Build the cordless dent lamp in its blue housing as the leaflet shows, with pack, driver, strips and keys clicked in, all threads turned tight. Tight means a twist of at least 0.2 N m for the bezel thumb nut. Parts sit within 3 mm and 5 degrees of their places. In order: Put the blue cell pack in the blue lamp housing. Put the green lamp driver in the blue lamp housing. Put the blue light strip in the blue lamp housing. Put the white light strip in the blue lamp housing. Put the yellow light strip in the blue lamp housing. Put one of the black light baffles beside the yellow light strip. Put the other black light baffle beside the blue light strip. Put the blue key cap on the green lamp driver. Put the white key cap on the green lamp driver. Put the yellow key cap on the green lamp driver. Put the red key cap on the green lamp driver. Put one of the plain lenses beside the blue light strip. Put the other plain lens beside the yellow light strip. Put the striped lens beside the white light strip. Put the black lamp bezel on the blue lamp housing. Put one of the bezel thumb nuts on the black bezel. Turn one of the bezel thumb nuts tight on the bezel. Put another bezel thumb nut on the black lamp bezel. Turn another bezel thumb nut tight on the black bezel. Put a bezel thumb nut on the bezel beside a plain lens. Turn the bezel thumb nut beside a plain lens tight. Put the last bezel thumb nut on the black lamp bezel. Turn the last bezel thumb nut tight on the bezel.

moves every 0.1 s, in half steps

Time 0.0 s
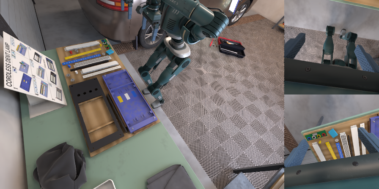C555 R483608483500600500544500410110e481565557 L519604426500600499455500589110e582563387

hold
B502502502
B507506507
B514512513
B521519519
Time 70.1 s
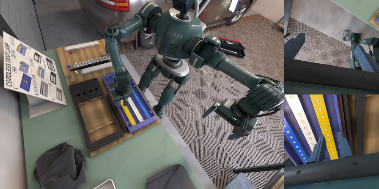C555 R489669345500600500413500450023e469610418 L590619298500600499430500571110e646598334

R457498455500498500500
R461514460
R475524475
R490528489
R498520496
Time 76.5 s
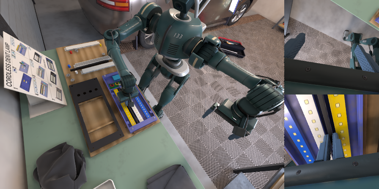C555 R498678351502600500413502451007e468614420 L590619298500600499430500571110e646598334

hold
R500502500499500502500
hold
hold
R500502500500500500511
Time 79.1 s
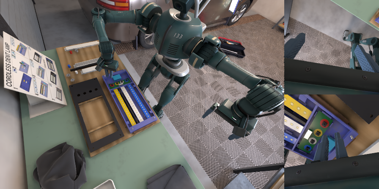C555 R464664394500600500403501523015e443607464 L590619298500600499430500571110e646598334

R441500574500538500500
R441500574502538501500
R439500573502536501500
R440500571500536500500
R441500574500538500500
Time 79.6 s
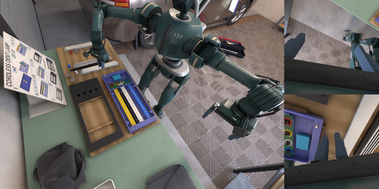C555 R448664414500600499416500555015e443607487 L590619298500600499430500571110e646598334

R441500574500538500500
R441500574500536500500
R439502573501536498500e518494565
R439502573503538499500e518490558
R444506569502536501500
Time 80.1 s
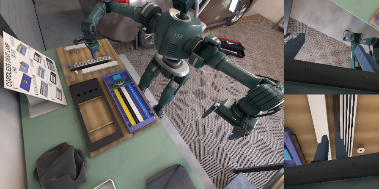C555 R432664434501600500441500580015e447606506 L590619298500600499430500571110e647598334

R455524554502528501500
R470542538500518500500
R484544518500508500500
R494538506
R500522500
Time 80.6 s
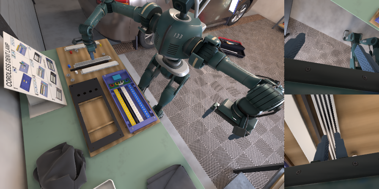C555 R426674441501600500450500587015e450608511 L590619298500600499430500571110e646598334

R500510500
hold
hold
hold
R500508500
R500516500
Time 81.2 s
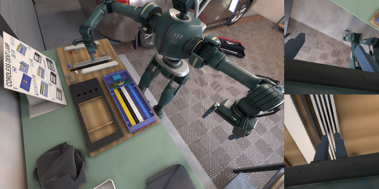C555 R426676441500600500450500587015e450608511 L590619298500600499430500571110e646598334

R500520500
R500518500
R500514500
R500510500
R498506503
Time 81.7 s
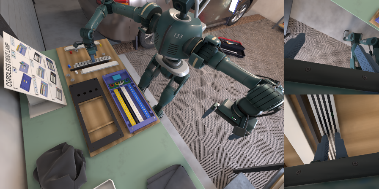C555 R426679441500600500450500587015e450609511 L590619298500600499430500571110e646598334

R496506507
R494506510500502500500
R495506511
R498504508
R500502504
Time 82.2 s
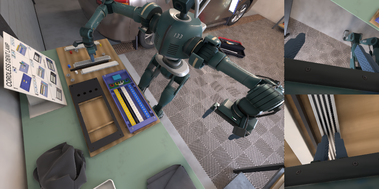C555 R425679442500600500451500587015e450609512 L590619298500600499430500571110e646598334

R501496503
R501490503
hold
hold
hold
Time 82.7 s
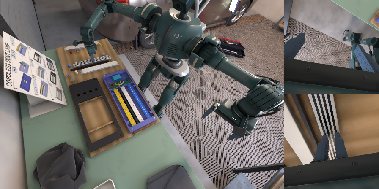C555 R425678443500600500451500587015e451609512 L590619298500600499430500571110e646598334

R500482500
R499466497
R498456485
R498458468500500500505
R495476447
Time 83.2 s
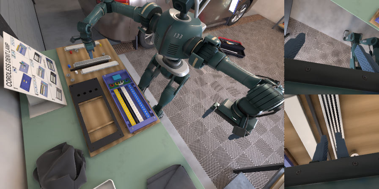C555 R425669438500600500451500587020e449607510 L590619298500600499430500571110e646598334

R492502436
R494522452
R498530477
R499522494
R500510500
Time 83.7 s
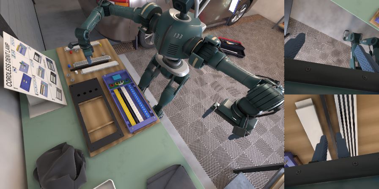C555 R423673430500600500451500587020e446609501 L590619298500600499430500571110e646598334

hold
hold
hold
R500512500500500500495
R500522500e499498497
R500524500
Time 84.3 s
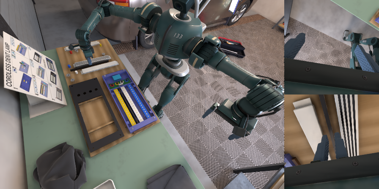C555 R424676430500600500451500587015e446610501 L590619298500600499430500571110e647597334

R498520499
R500518500
hold
R500502500
R500502500500500500485
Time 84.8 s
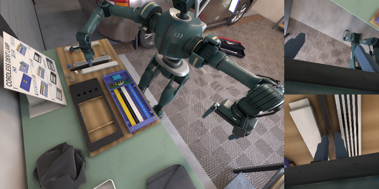C555 R424679430500600500451500587015e446610500 L590619298500600499430500571110e647597334

hold
R500500500
hold
hold
hold
R500482500
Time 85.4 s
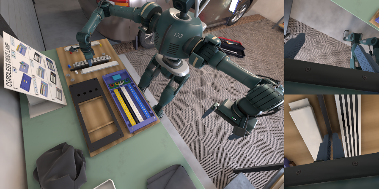C555 R424680430500600500451500587007e446610500 L590619298500600499430500571110e647597334

R500464500
R500448500
R503438499500498500500
R515436488500492500500
R529444476500484500500
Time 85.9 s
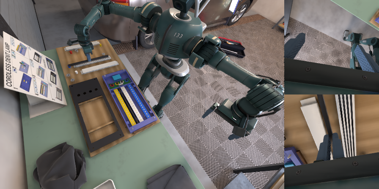C555 R425666429500600500449500586007e446607501 L590619298500600499430500571110e647597334

R550466458501474498500
R566488447501466498500
R572498441500462500500
R572500441500462500500e489494446
R574500440500462500500
